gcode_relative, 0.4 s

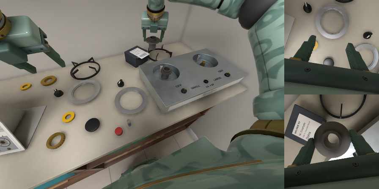R 657 -287 179, 35 -18 -92, -48 -88 0, 75. L 503 143 232, 40 0 -92, 1 -100 0, 66. Base. Camera 178 -28 404, 55 -23 -80, -38 -93 0

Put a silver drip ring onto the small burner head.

T1 G91 G1 X0.8 Y-30.8 Z-10.2 A0.2 B0.0 C-1.2 S61.8
